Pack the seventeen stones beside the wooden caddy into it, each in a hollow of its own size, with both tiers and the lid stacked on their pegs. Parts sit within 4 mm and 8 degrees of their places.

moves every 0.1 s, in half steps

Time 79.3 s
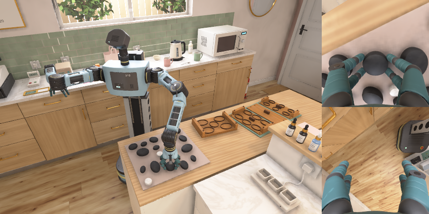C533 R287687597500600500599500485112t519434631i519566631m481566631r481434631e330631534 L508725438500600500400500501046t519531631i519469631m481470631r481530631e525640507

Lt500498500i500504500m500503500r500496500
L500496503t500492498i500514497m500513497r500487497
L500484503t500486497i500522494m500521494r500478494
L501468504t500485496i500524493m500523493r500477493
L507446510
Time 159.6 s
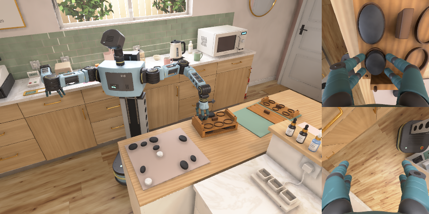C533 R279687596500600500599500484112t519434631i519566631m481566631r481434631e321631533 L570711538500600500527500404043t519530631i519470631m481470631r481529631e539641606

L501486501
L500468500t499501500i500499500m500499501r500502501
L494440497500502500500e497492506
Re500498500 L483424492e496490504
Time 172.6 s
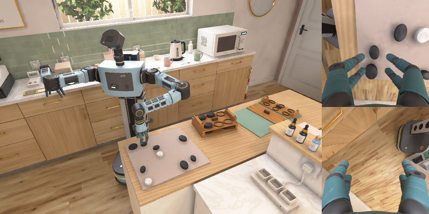C533 R278687596500600500599500484112t519434631i519566631m481566631r481434631e321631533 L461714484501600501546500411046t519531631i519469631m481469631r481531631e529645514

L405516482497496503500e420514444
L441510489e446508466
L467504496
L487502499
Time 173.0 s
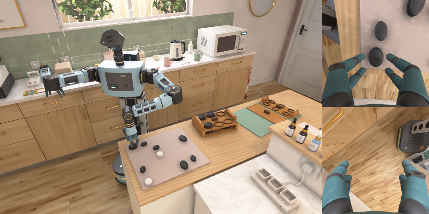C533 R278687596500600500599500484112t519434631i519566631m481566631r481434631e321631533 L448716481501600500548500412046t519531631i519469631m481469631r481531631e518646507

hold
L500500500
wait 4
L504500501
hold
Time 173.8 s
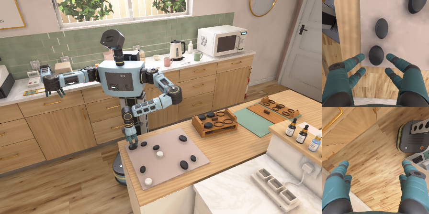C533 R278687596500600500599500484112t519434631i519566631m481566631r481434631e321631533 L447716481500600500548500412046t519531631i519469631m481469631r481531631e518646506

hold
hold
L506510500
L507522499
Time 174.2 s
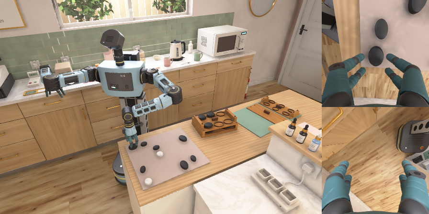C533 R278687596500600500599500484112t519434631i519566631m481566631r481434631e321631533 L448717481500600500548500412046t519531631i519469631m481469631r481531631e518647507

L508538500
L507546499
L506542500500500500500
L503530500
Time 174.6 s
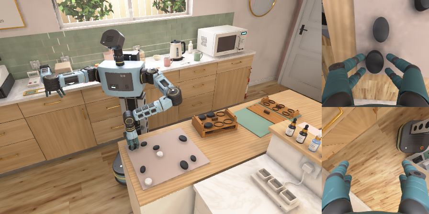C533 R278687596500600500599500484112t519434631i519566631m481566631r481434631e321631533 L449724480500600500548500412046t519531631i519469631m481469631r481531631e518649507

L501516501
Lt500494500i500505500m500506500r500494500
Lt500488500i500511500m500512500r500488500
L503498503t500494500i500505500m500505500r500495500
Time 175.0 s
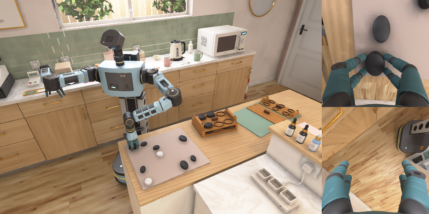C533 R278687596500600500599500484112t519434631i519566631m481566631r481434631e321631533 L448726480500600500548500412033t519524631i519474631m481475631r481525631e518650507

Lt500498499i500505499m500506499r500495499
L501498501t500493497i500513496m500514495r500487495
Lt500487495i500521493m500522492r500479492
L501494501
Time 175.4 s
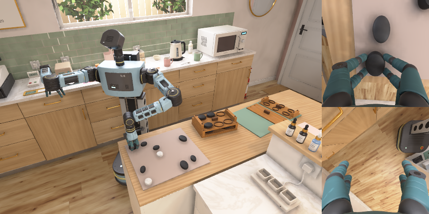C533 R278687596500600500599500484112t519434631i519566631m481566631r481434631e321631533 L448726480500600500548500412031t519523630i519476630m481476631r481523630e518650507

L501484501
L503468503
L511446506
L527432507
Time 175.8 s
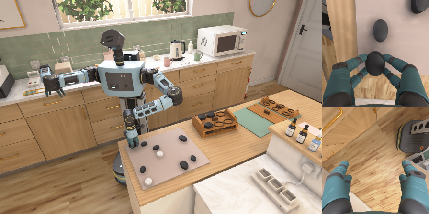C533 R278687596500600500599500484112t519434631i519566631m481566631r481434631e321631533 L449720481500600500548500412030t519523630i519476630m481476631r481523630e519649507

L561438515500502500500
L595452523500504500500
L628466530501506499500
L647472536501506499500
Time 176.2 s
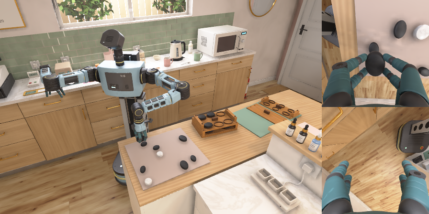C533 R278687596500600500599500484112t519434631i519566631m481566631r481434631e321631533 L465711485500600499546500411030t519523630i519476630m481476631r481523630e531644516

L654474540501506499500
L657474540501506499500
L657474540501506499500
L656476538501506499500
